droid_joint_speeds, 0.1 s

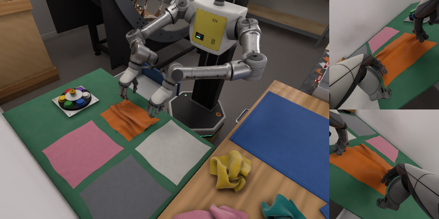R joints 61 30 -53 93 36 -87 64, 742 -65 866, -4 0 -100, 100 0 -4, 47, tips 13 19 134, 25 82 135, 7 82 135, -11 43 71. L joints 80 47 -75 79 -115 61 -129, 736 126 865, -5 0 -100, -100 7 5, 46, tips 14 -20 134, 25 -82 135, 7 -82 135, -11 -43 71. Torso joints 628. Base. Camera 1260 582 1593, -55 -43 -71, -65 75 6

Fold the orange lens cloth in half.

[-0.08, -0.03, -0.04, 0.00, -0.08, 0.05, 0.03, 0.54, 0.000, 0.000, 0.000, 0.000, 0.000, 0.000, 0.000, 0.000, 0.000, 0.000, 0.000, 0.000, -0.07, -0.02, -0.03, 0.01, -0.08, -0.06, 0.06, 0.54, 0.000, 0.000, 0.000, 0.000, 0.000, 0.000, 0.000, 0.000, 0.000, 0.000, 0.000, 0.000, 0.000, 0.000, 0.000, 0.00]
